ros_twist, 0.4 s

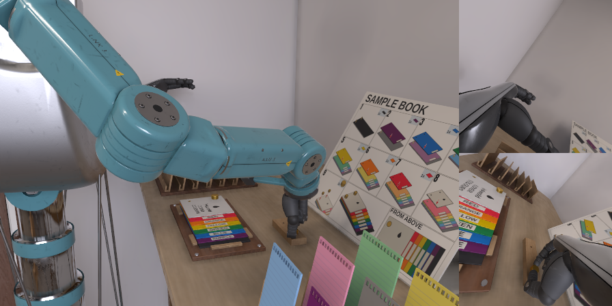R 489 -226 11, 0 0 -100, 54 84 0, 4, tips 18 33 106, 18 59 108, 7 44 70. L 347 293 241, 54 -84 -6, -80 -49 -34, 96, tips 15 12 123, 21 -106 124, 4 -106 125. Base. Camera 151 -943 384, 27 93 -25, 96 -28 -1

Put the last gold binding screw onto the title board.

right_twist: {linear: {x: 0.001, y: 0.000, z: 0.009}, angular: {x: 0.00, y: 0.00, z: 0.00}}
right_gripper: {position: 0.002}
right_thumb: {thumb_x: -0.001, thumb_y: -0.003, thumb_z: 0.002}
right_index: {index_x: -0.001, index_y: 0.003, index_z: 0.001}
right_middle: {middle_x: 0.000, middle_y: 0.000, middle_z: -0.005}
left_twist: {linear: {x: 0.000, y: 0.000, z: 0.000}, angular: {x: 0.00, y: 0.00, z: 0.00}}
left_gripper: {position: 0.096}
left_thumb: {thumb_x: 0.000, thumb_y: 0.000, thumb_z: 0.000}
left_index: {index_x: 0.000, index_y: 0.000, index_z: 0.000}
left_middle: {middle_x: 0.000, middle_y: 0.000, middle_z: 0.000}
cmd_vel: {linear: {x: 0.000, y: 0.000}, angular: {z: 0.000}}
